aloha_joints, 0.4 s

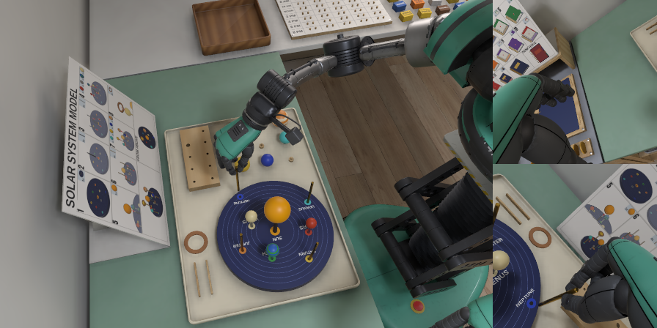R joints 51 42 -30 105 42 -82 25, 590 -213 140, 2 1 -100, 99 15 2, 0, tips 15 38 125, 16 54 126, 6 44 68, -10 41 61, -22 40 55. L joints 71 75 -25 136 81 -100 52, 404 252 320, 0 -1 -100, -100 -1 0, 96, tips 15 12 123, 21 -106 124, 4 -106 125, -12 -107 122, -28 -104 102. Torso joints 203. Base. Camera 717 257 911, -17 -52 -84, -94 34 -2
[1.246, 1.317, -0.434, 2.371, 1.407, -1.739, 0.904, 1.00, 0.015, 0.012, 0.123, 0.021, -0.106, 0.124, 0.004, -0.106, 0.125, -0.012, -0.107, 0.122, -0.028, -0.104, 0.102, 0.887, 0.732, -0.531, 1.832, 0.731, -1.423, 0.441, 0.00, 0.015, 0.038, 0.125, 0.016, 0.054, 0.126, 0.006, 0.044, 0.068, -0.010, 0.041, 0.061, -0.022, 0.040, 0.055, 0.203, 0.000, 0.000, 0.000]

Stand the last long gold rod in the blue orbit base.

[1.245, 1.318, -0.433, 2.371, 1.408, -1.737, 0.904, 1.00, 0.015, 0.012, 0.123, 0.021, -0.106, 0.124, 0.004, -0.106, 0.125, -0.012, -0.107, 0.122, -0.028, -0.104, 0.102, 0.887, 0.714, -0.543, 1.834, 0.722, -1.426, 0.453, 0.00, 0.016, 0.044, 0.123, 0.017, 0.048, 0.124, 0.006, 0.044, 0.068, -0.010, 0.041, 0.061, -0.021, 0.040, 0.055, 0.203, 0.000, 0.000, 0.000]
